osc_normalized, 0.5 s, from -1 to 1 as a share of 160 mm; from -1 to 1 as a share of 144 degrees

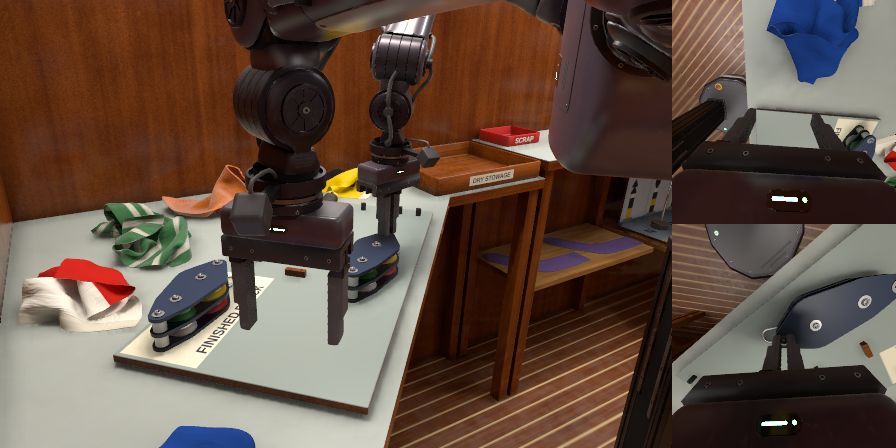R 375 -84 80, 0 0 -100, 52 86 0, 7. L 385 347 147, 0 0 -100, 100 1 0, 79. Base. Camera 223 736 416, 27 -89 -37, -96 -29 0

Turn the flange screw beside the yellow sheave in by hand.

[-0.001, 0.004, -0.004, -0.001, 0.000, -0.350, 1.00, 0.000, 0.000, 0.000, 0.000, 0.000, 0.000, -0.44, 0.000, 0.000, 0.000]
